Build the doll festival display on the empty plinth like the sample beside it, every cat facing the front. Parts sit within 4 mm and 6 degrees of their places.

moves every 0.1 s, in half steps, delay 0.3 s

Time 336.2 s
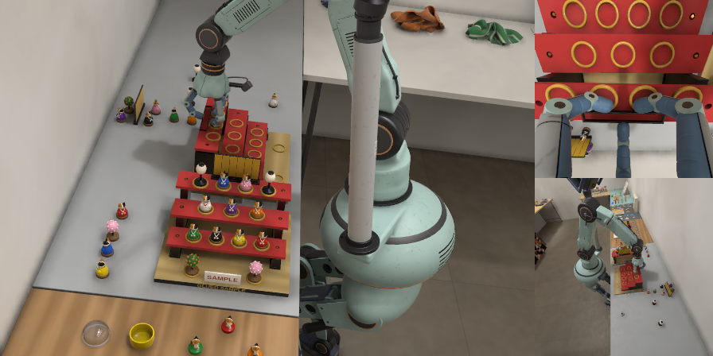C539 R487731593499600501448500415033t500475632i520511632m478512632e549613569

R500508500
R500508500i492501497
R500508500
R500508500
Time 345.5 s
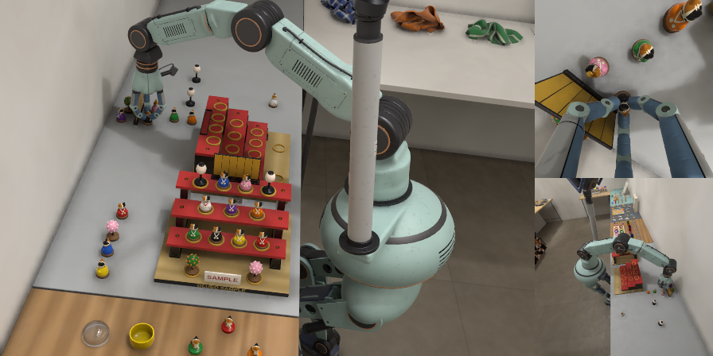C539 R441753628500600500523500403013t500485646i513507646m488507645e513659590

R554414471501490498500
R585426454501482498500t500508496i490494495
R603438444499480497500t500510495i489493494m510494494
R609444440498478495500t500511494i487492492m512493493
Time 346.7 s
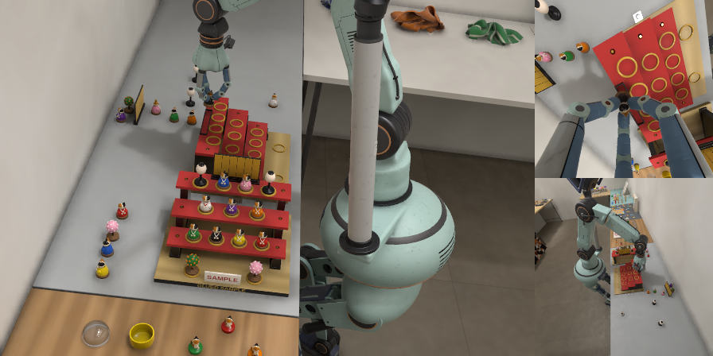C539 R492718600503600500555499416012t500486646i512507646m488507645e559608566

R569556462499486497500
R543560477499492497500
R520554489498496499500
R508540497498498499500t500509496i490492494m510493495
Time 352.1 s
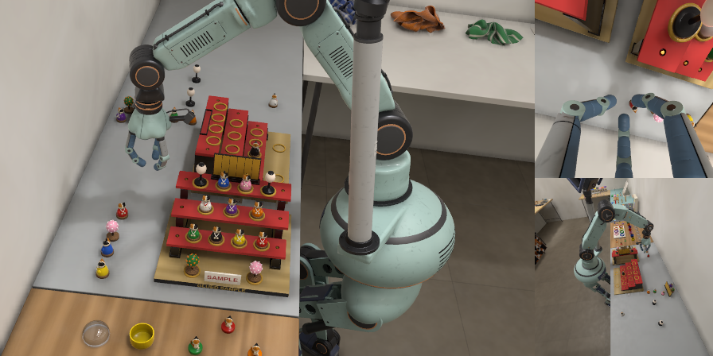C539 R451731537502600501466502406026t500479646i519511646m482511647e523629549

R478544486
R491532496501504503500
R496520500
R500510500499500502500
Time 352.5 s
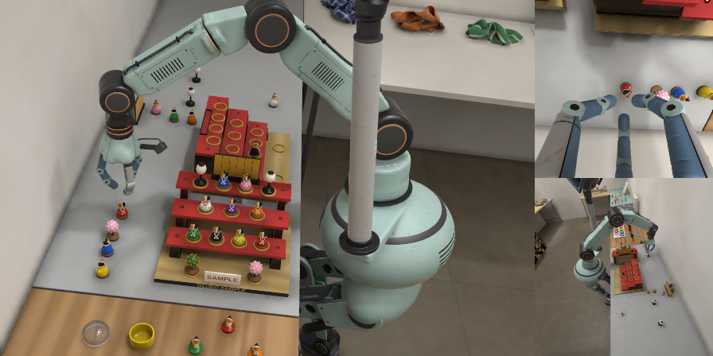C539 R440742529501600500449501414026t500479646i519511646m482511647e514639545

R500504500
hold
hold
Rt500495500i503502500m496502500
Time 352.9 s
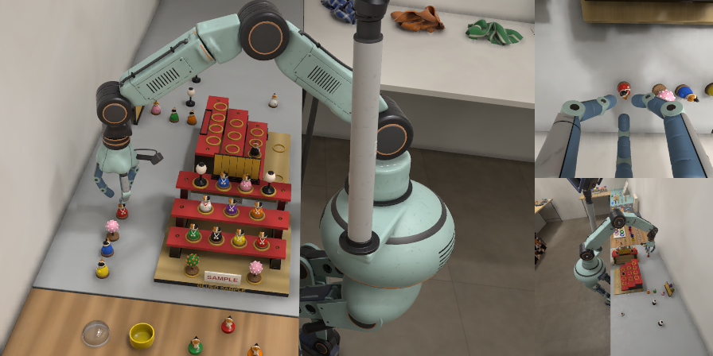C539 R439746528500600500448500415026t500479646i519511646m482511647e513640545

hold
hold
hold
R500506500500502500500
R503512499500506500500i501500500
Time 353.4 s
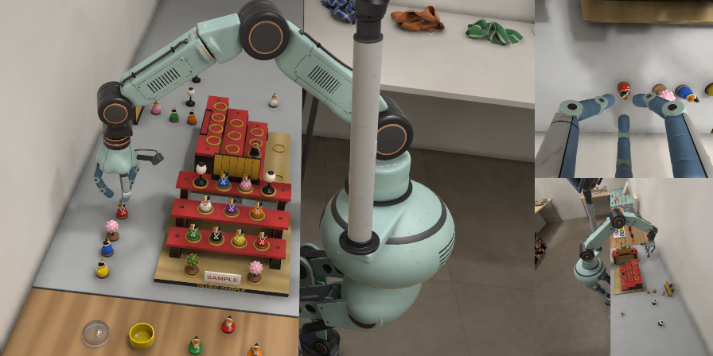C539 R439746529500600500448500415033t500475646i521512646m479512647e513640545

R503524499500508500500
R503534499
R502538501
R500532500
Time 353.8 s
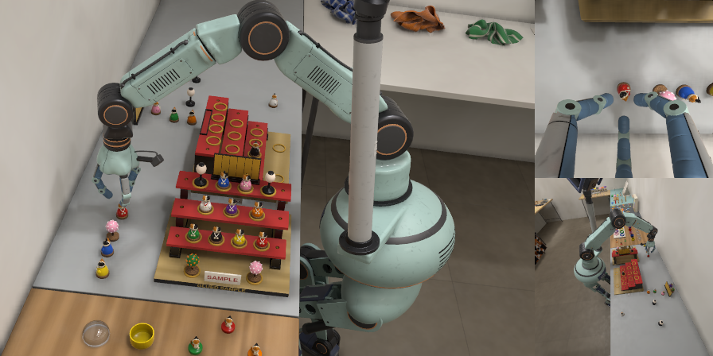C539 R440748528500600500446500416035t500474646i522512646m478513647e513641545

R500520500
R500512500
R500508500
hold
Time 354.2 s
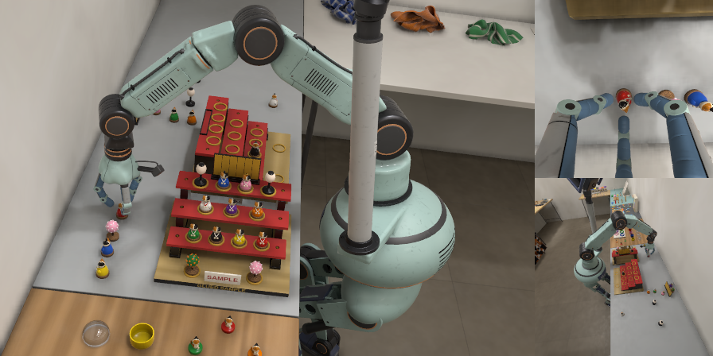C539 R440755528500600500445500417035t500474646i522512646m478513647e511644545

hold
R500500500
hold
hold
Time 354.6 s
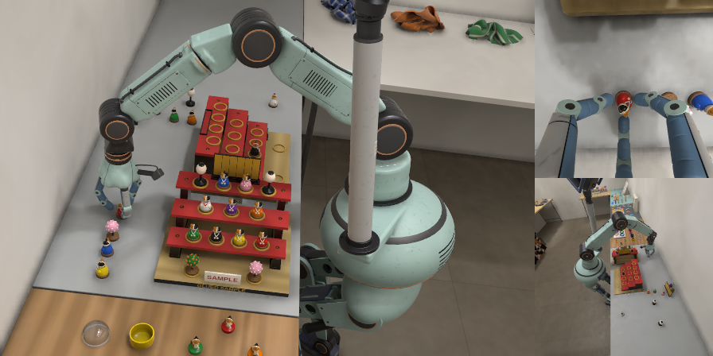C539 R440756528500600500445500417035t500474646i522512646m478513647e510645544

Rt500511500i490495500m510494500
hold
Rt500511500i490495500m510494500
Rt500503499i495497498m505497498
Rt500506496i490494494m510494494
Rt500511494i485491490m515491490
R502494501t500512494m515492491
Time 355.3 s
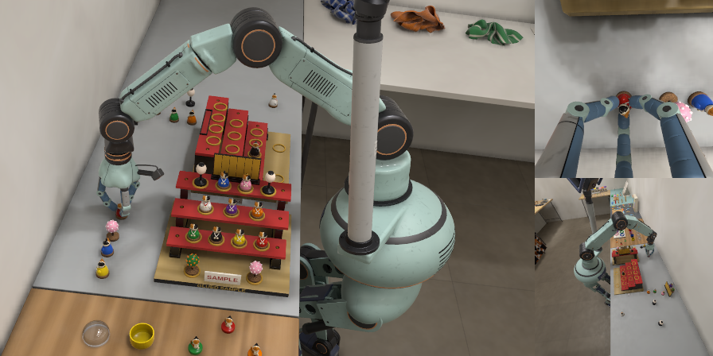C539 R440756528500600500445500417016t500484647i514509647m486508648e510645544

R501484503
R505468509500498500500
R509454519501494498500
R516440538499490497500
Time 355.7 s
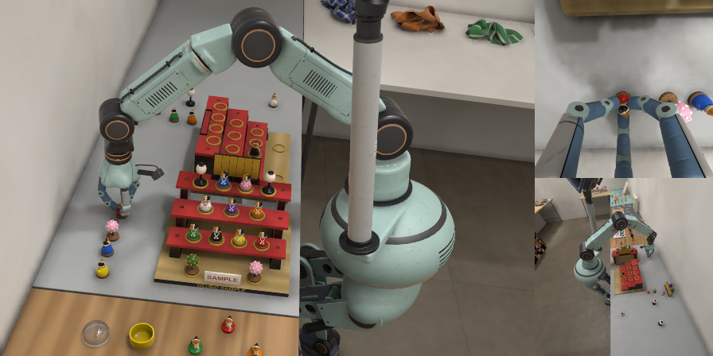C539 R440755529500600500445500417014t500485646i513507646m487507646e511644545

R526434555499486497500
R538434573500480500500
R549438589501476498500
R557444599499474497500
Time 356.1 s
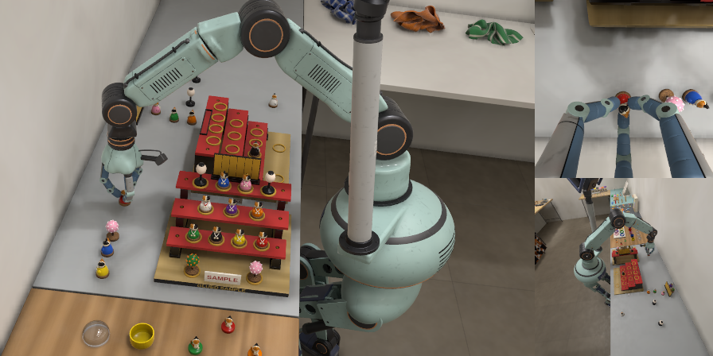C539 R443744535501600500449500414014t500485646i513507646m487507646e517635549

R563450601499472497500
R568452599499470497500
R572454595501470498500
R576456592501470498500
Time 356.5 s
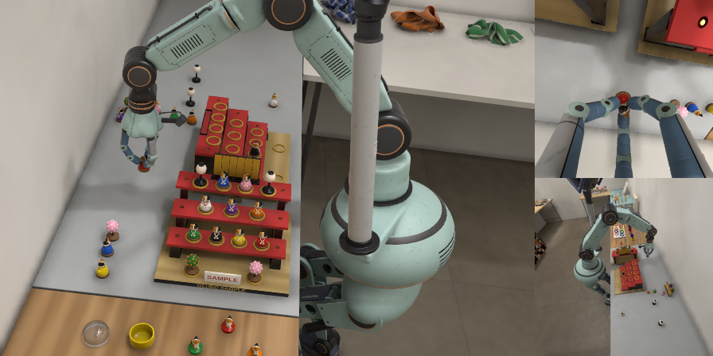C539 R454731554501600499466500406014t500485646i513507646m487507646e530623559

R580458591500468496500
R585470589500468496500
R591486587499468497500
R596496585499466497500
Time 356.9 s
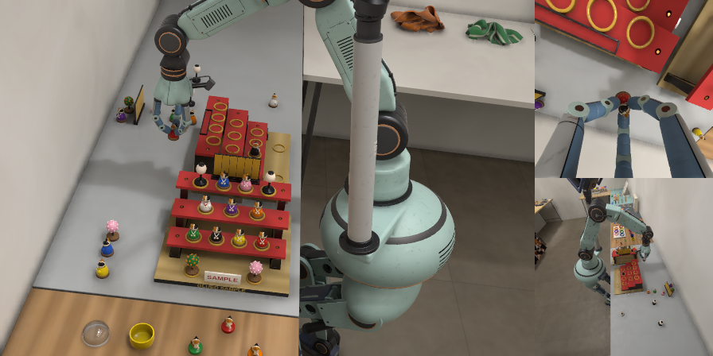C539 R470721575502600499488500401014t500485646i513507646m487507646e545614564

R599502582499464497500i487491492
R602514577499464497500
R602528571499466497500
R596542561502468496500
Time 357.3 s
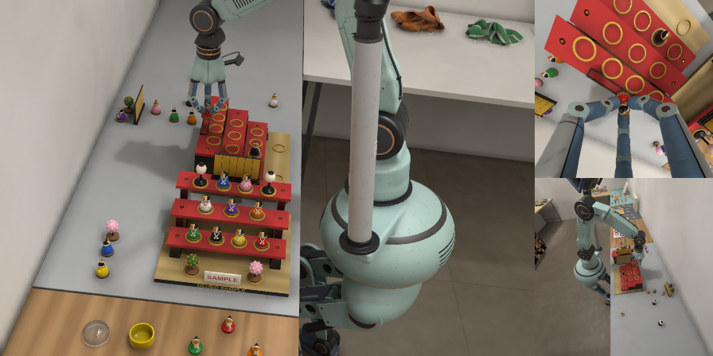C539 R488718591503600499510499400014t500485646i513507646m487507646e555610566

R584552547502472496500
R562556533499478497500
R539558521501488498500
R518552510501494498500
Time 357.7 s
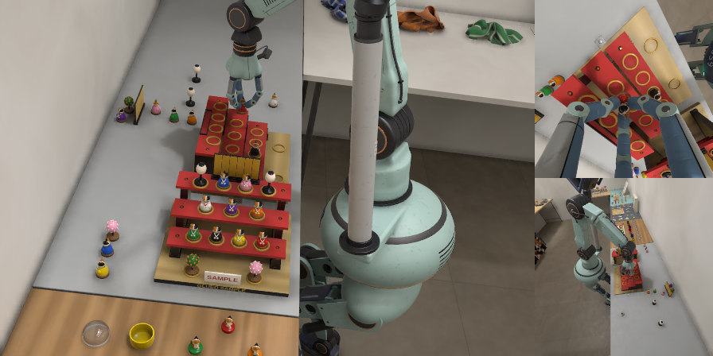C539 R512725607505600499537497407014t500485646i513507646m487507646e562608568

R507540503
R502524501
R500512500
hold
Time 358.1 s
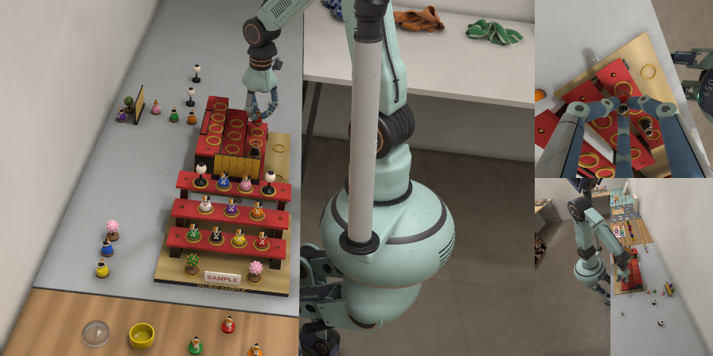C539 R519737611506600499545496411014t500485646i513507646m487507646e558610573

hold
R500500500
hold
hold
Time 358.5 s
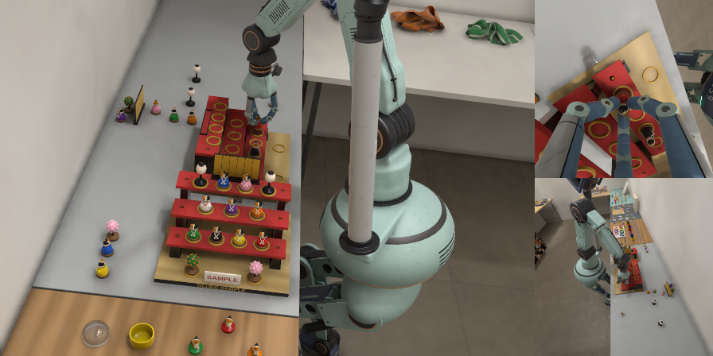C539 R520740611506600499545496411014t500485646i513507646m487507646e557611574

hold
R502504501500498500500
R504510502500496500500
R501510503500496500500
R499508502i488491493m513491492
R499508497
R500508496
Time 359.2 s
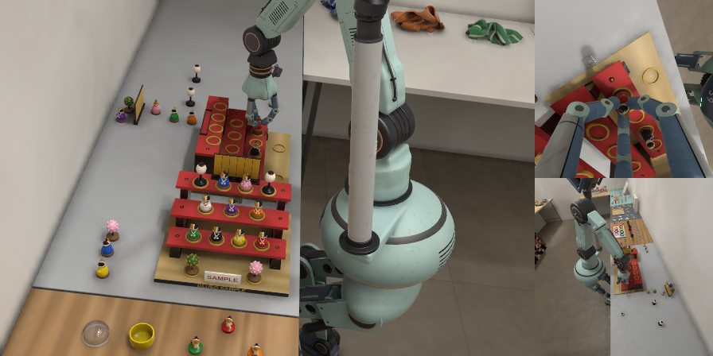C539 R520741612506600499547496412014t500485646i513507646m487507646e556611575

R499508497
R500506500
hold
hold
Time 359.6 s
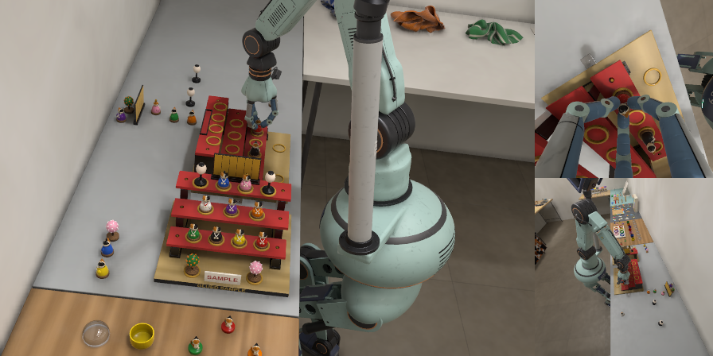C539 R520743611506600499547496412014t500485646i513507646m487507646e555612575

Rt500509496i491493495m510494494
Rt500503498i497498498m504498498
Rt500499500i501501500m499500500
Rt500497500i503502500m497501500
Rt500497500m497502500
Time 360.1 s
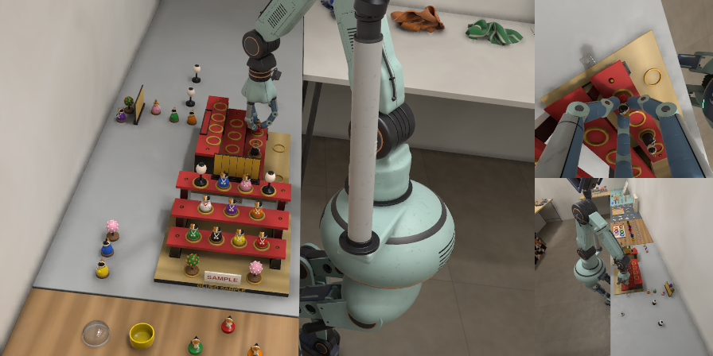C539 R520743611506600499547496412014t500484646i513507646m487507646e555612575

Ri502501500
Rt500498500i502501500m497502500
Ri502501500m498502500
Rt500498501
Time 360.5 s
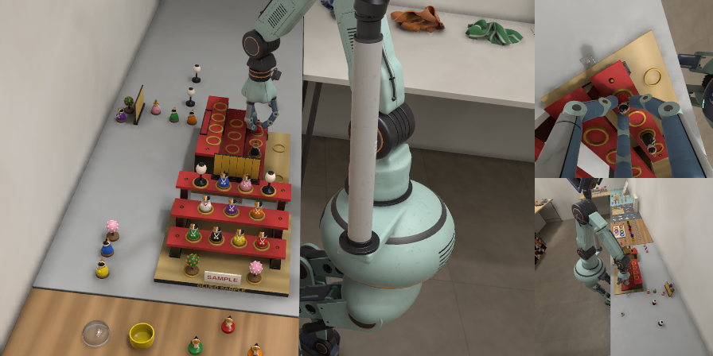C539 R520743611506600499547496412022t500481646i516509646m484509646e555612575

R500490500i501501501
R500476500i501501501
R498458499
R491444496500502500500
R468436484502510501500
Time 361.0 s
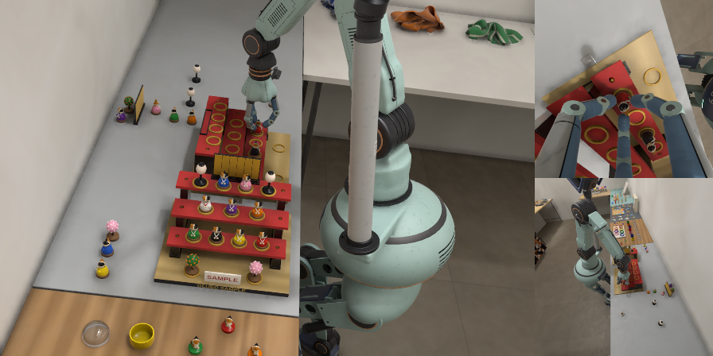C539 R520741611506600499547496412026t500479647i518510647m482510646e557611574

R441440470502518501500
R415454454502524501500
R399470441499528502500
R397484431499530502500
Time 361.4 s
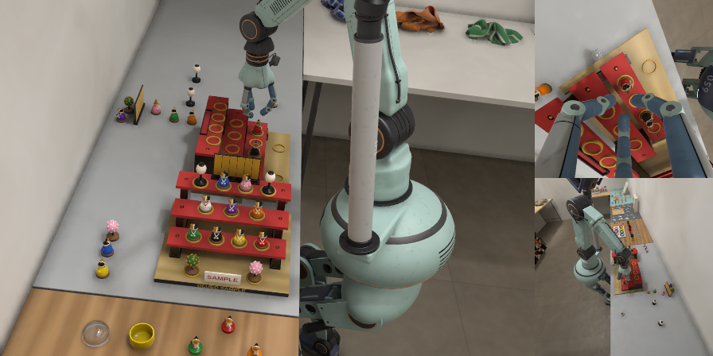C539 R515729609506600500543498410026t500479647i518511647m482510646e561608570

R397494425501532503500
R403500421501532503500
R406504416501530503500
R412508412501528503500
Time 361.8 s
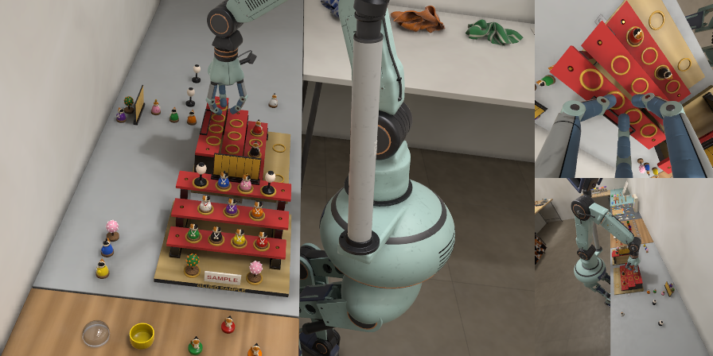C539 R491723594505600500520499402026t500479647i518511647m482510646e554610567

R414514406499530502500
R420520404499530502500
R423524401500528504500
R429526397500526504500
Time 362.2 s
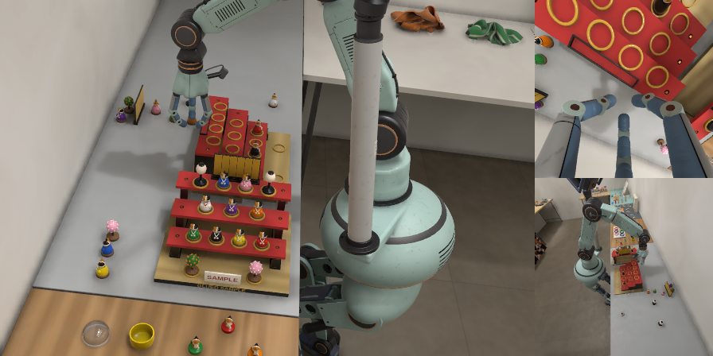C539 R471724575504600500497501400026t500479647i518511647m482510646e542616564

R433526393499526502500
R438526390499526502500
R444526388498526504500
R448524388500526504500
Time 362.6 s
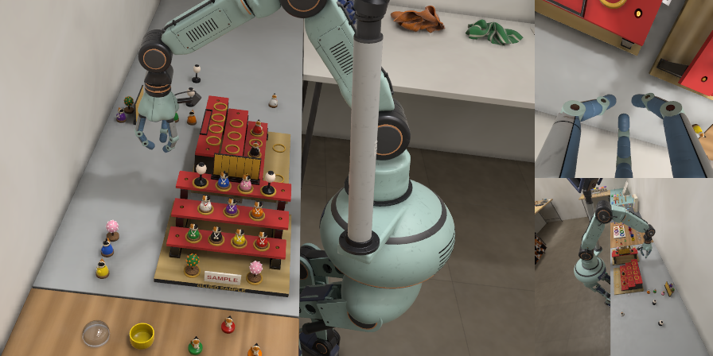C539 R455729552503600501477501403026t500479647i518511647m482510646e529624557

R455524389501526503500
R461522394499524502500
R469522406499520502500
R479528428499514502500
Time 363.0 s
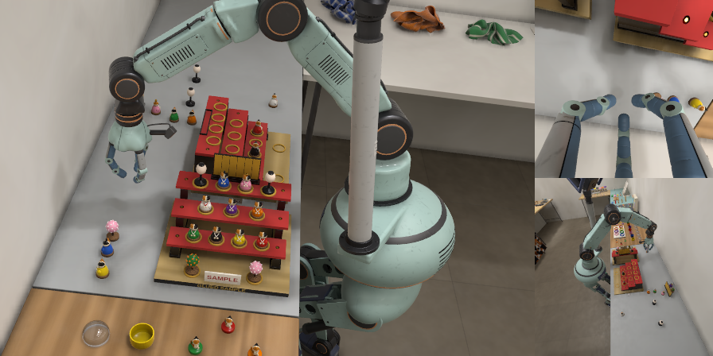C539 R445734531501600501461501408026t500479647i518511647m482510646e521631548

R487534451499510502500
R492532473499506502500
R497526488
R499518497
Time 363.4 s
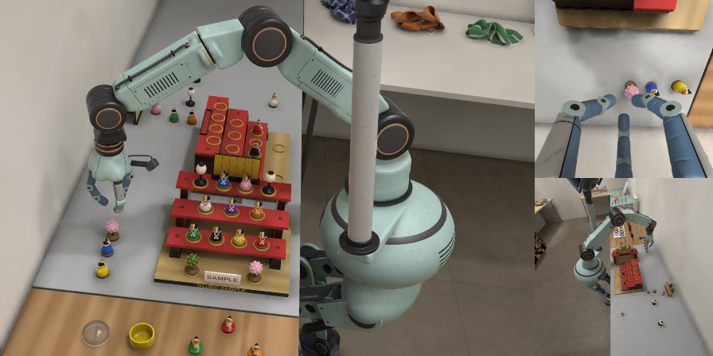C539 R439740511501600501448501415026t500479647i518511647m482510646e513642536

R500510500
R500504500
R500502500
hold
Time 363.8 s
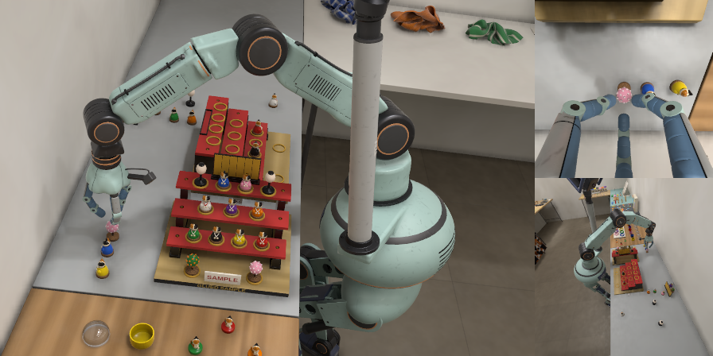C539 R438744510500600501447501415026t500479647i518511647m482510646e512644535

hold
Rt500494500i505503500m494503501
Rt500490500i508505500m491505501
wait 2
Rt500499500i502501500
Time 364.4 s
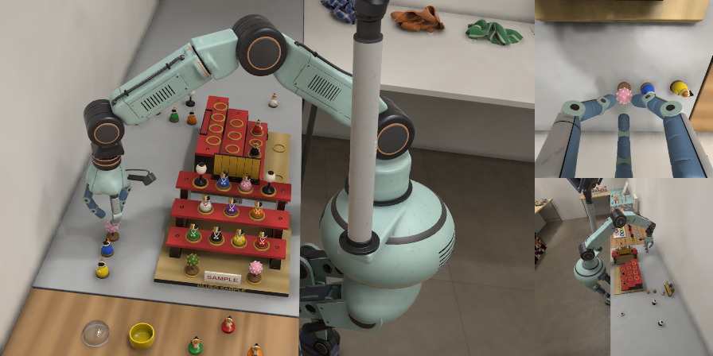C539 R438745510500600500447500415029t500477647i519511647m481511646e512644535

hold
R500502500
R500508500498502499500
R498516499
R498526499
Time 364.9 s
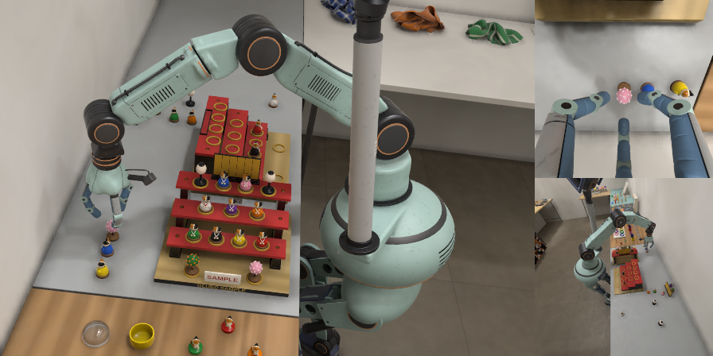C539 R438745510500600500447500415046t500469647i526515647m473515647e512644535

R500532500499500502500
R500530500
R500522500
R500514500
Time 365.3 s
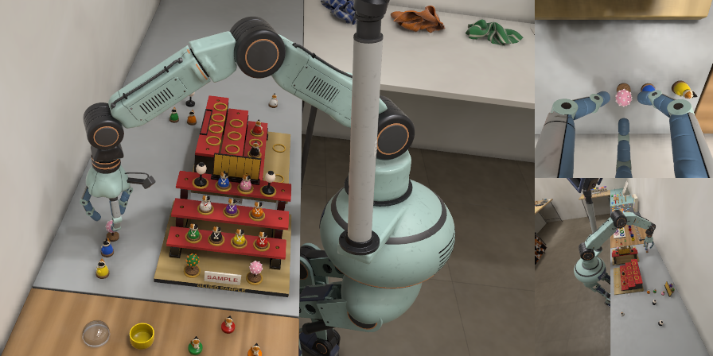C539 R438749509500600500446500416046t500469647i526516647m473515647e510647535

R500508500
R500504500
hold
hold
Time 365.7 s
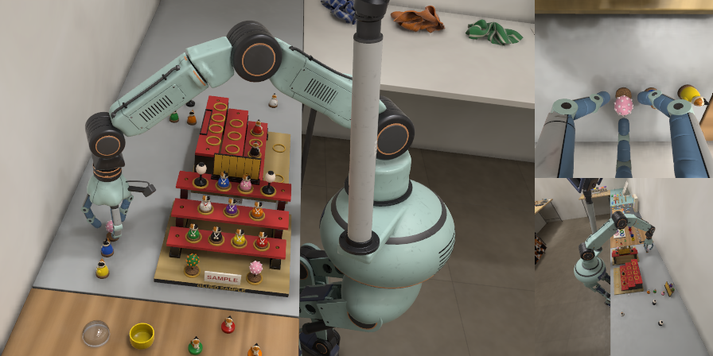C539 R438753509500600499446499416046t500469647i526516647m473515647e509648535

hold
Rt500512500i489494500m511494500
hold
Rt500502499i497498499m504498499
Rt500506498i492495497m509495496
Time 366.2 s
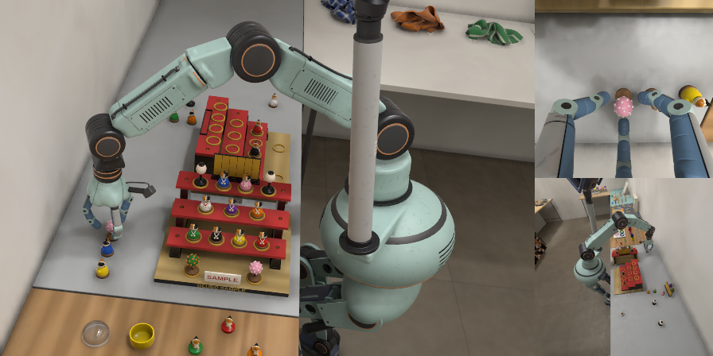C539 R438754509500600499446499416041t500472647i525515647m475514647e509648535

Rt500510496i488493494m513493494
Rt500513496i485491493m515491493
R500494500
R500482500
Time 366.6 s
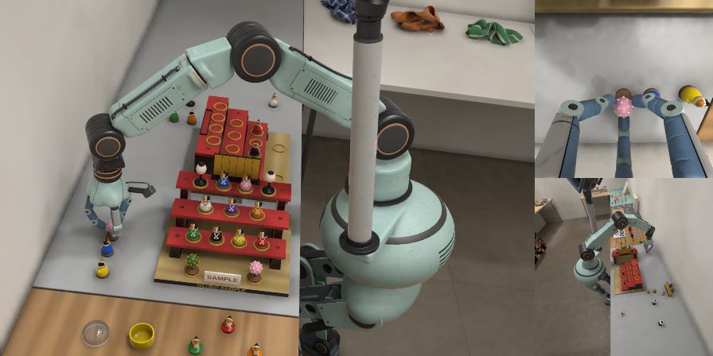C539 R438754509500600499446499416024t500479646i517510646m483510646e509648535

R500466504t500511495
R504448511500502500500i487492494
R511438531501506498500
R519438561501512498500
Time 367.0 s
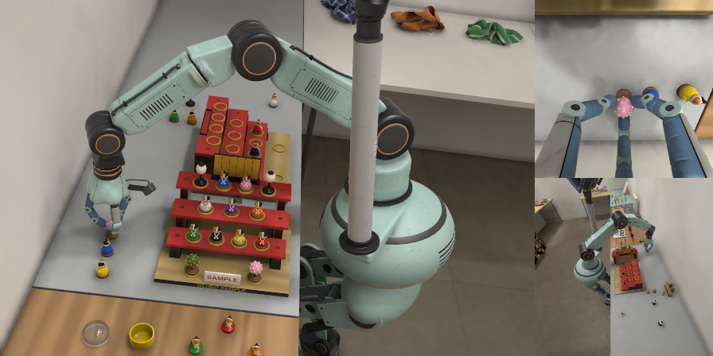C539 R438751510500600499446499416023t500479646i517510646m484510646e510647535

R532444588500518500500
R542448605500520500500
R549456613501522498500
R556460616501524498500
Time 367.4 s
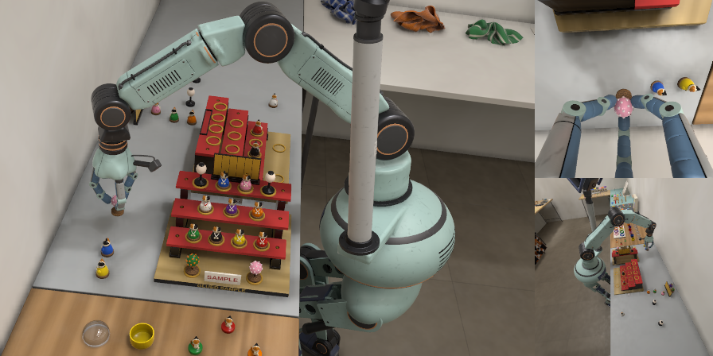C539 R442737522499600499439499421023t500480646i517510646m484510646e517635543

R563462612501524498500
R568462610501524498500
R572462605503524499500
R575462602503524499500
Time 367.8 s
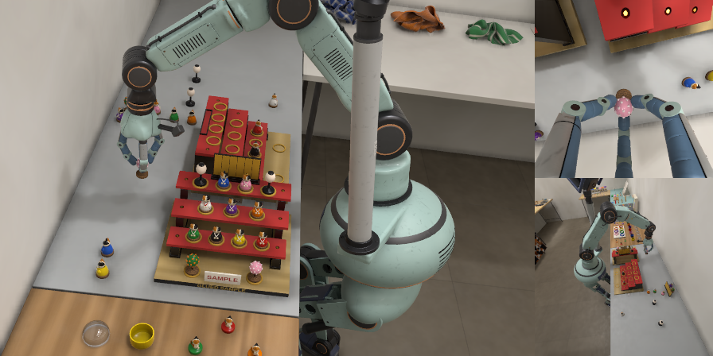C539 R454728546499600499427499432023t500480646i517510646m484510646e530623555

R580466598501524498500
R587468596501526498500
R591476592501528498500
R598488586503528499500
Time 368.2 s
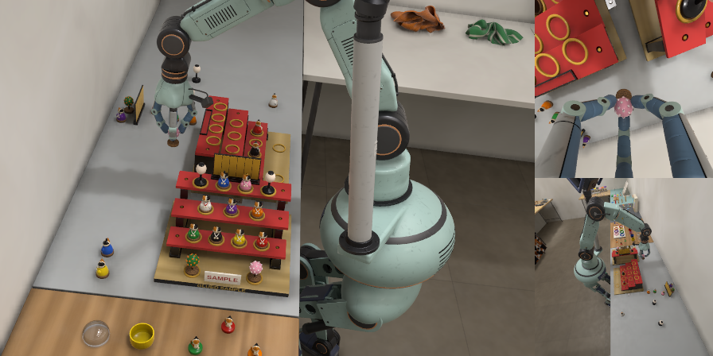C539 R471720569499600499416499447023t500480646i517510646m484510646e546613562

R602500581503528497500
R608508577502528496500
R609516569501528498500
R614522565501530498500
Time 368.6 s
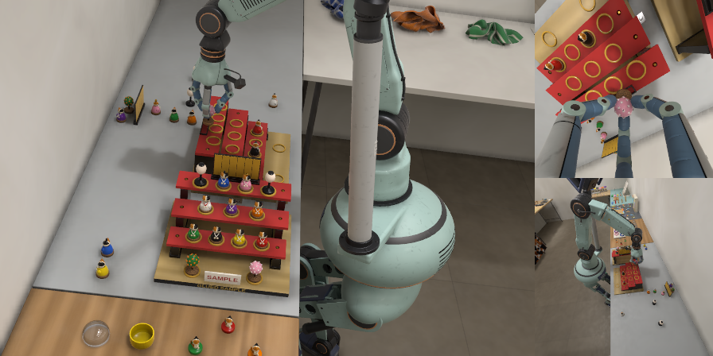C539 R492717588499600500406499466023t500480646i517510646m484510646e561607564

R617532557501530498500
R615544547503530499500
R600558537503526499500
R580574526501520498500
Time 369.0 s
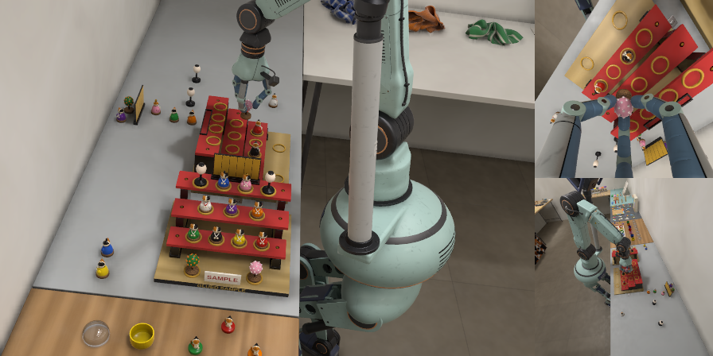C539 R514721600499600500401499484023t500480646i517510646m484510646e569605562

R555580515502514496500m512491494
R533572510502510496500
R517554505
R508540501502502501500
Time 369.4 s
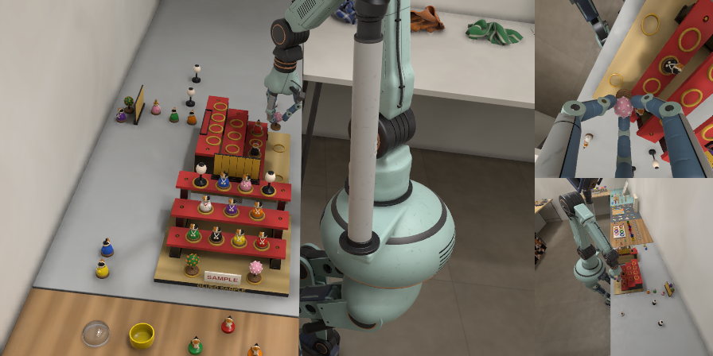C539 R535737608500600500400500502023t500479646i516510646m484510646e568605566

R503526499
R500512500
R500504500
hold
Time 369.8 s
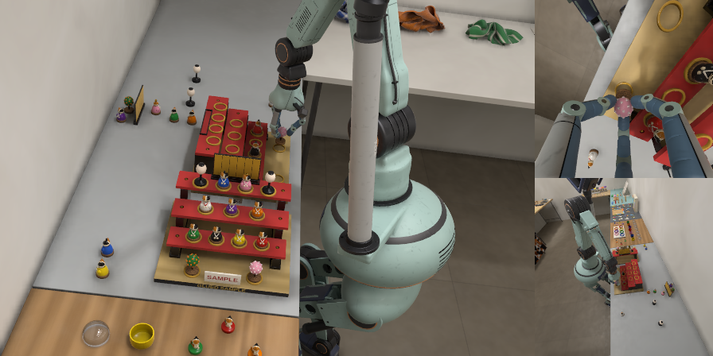C539 R537745608500600501400500505023t500479646i516510646m483510646e563608571

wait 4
R499506497
R499510497
R499510497
R498510499t500512495i488491494m513492494
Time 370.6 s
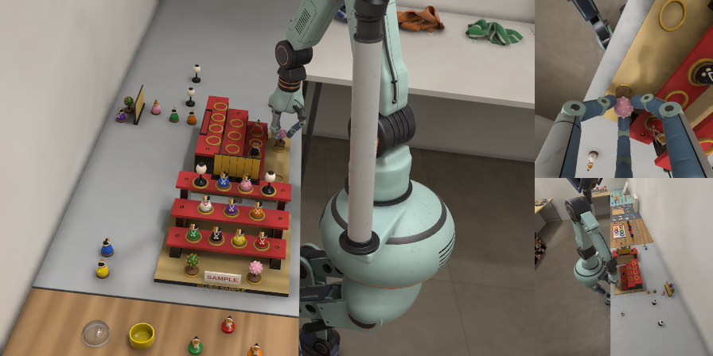C539 R537747608500600501400500505023t500479646i516510646m483509646e562609573

R499508502
R498508504
R499508502
R500506500
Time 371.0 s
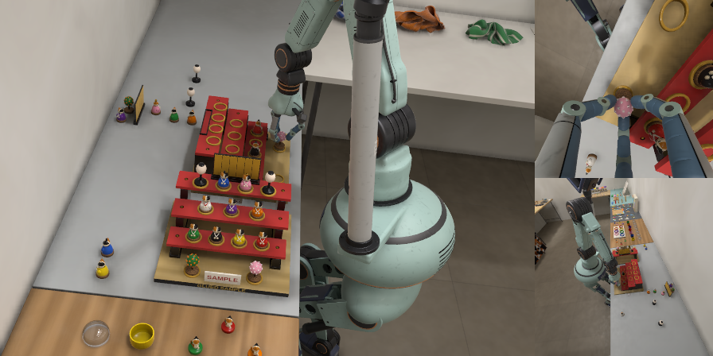C539 R537749608500600501400500505023t500479646i516510646m483510646e561610574

hold
hold
hold
Rt500509496i491493495m509494495
